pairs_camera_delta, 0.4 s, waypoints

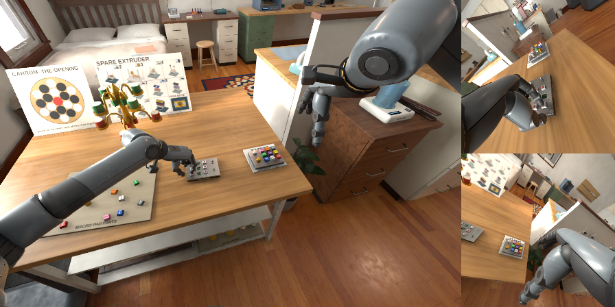R 183 -69 434, 0 70 72, 7 -72 69, 96, tips 17 -13 122, 29 106 123, 6 107 125, -18 107 121. L -166 67 719, 5 69 72, -84 42 -35, 7, tips 17 -29 123, 25 -61 124, 6 -44 75, -13 -40 66. Camera 1406, 0 -70 -72

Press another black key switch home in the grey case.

R: position x=+0 y=-1 z=+2 rotation rx=-0.1 ry=+0.0 rz=-0.1 | L: position x=-2 y=+6 z=+3 rotation rx=-0.5 ry=-0.6 rz=+0.6 grip=+4 thumb thumb_x=+0 thumb_y=+0 thumb_z=+0 index index_x=+1 index_y=-10 index_z=+2 middle middle_x=+0 middle_y=+0 middle_z=+0 ring ring_x=+0 ring_y=+0 ring_z=+0
